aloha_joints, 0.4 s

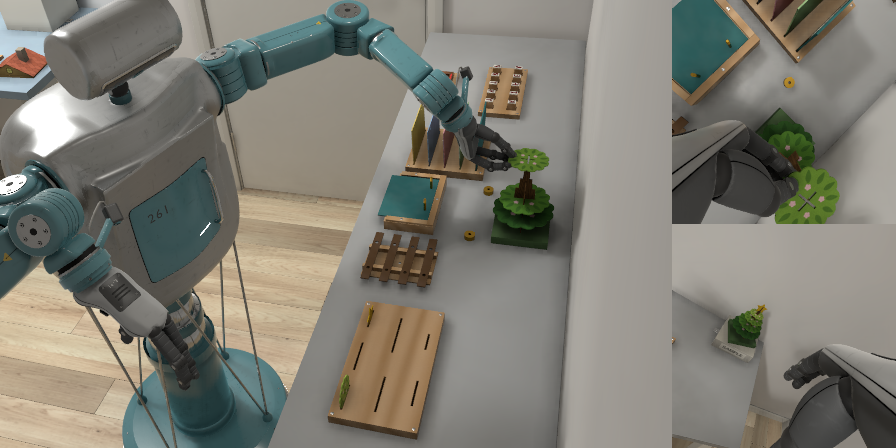R joints 104 63 -57 106 78 -98 38, 496 -334 391, 0 0 -100, 100 0 0, 96, tips 15 -12 123, 21 106 124, 4 106 125. L joints 105 72 -105 95 60 -63 -128, 588 522 201, 88 37 -30, 32 1 95, 0, tips 19 -51 120, 23 -62 128, 5 -61 126. Torso joints 288. Base. Camera 1097 -653 1133, -49 57 -66, 80 59 -8
[1.838, 1.255, -1.824, 1.663, 1.046, -1.092, -2.234, 0.00, 0.019, -0.051, 0.120, 0.023, -0.062, 0.128, 0.005, -0.061, 0.126, 1.813, 1.105, -0.992, 1.859, 1.368, -1.713, 0.671, 1.00, 0.015, -0.012, 0.123, 0.021, 0.106, 0.124, 0.004, 0.106, 0.125, 0.288, 0.000, 0.000, 0.000]

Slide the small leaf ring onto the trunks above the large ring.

[1.824, 1.253, -1.828, 1.660, 1.036, -1.078, -2.223, 0.00, 0.019, -0.060, 0.116, 0.022, -0.055, 0.126, 0.005, -0.057, 0.125, 1.813, 1.105, -0.992, 1.859, 1.368, -1.713, 0.671, 1.00, 0.015, -0.012, 0.123, 0.021, 0.106, 0.124, 0.004, 0.106, 0.125, 0.288, 0.000, 0.000, 0.000]
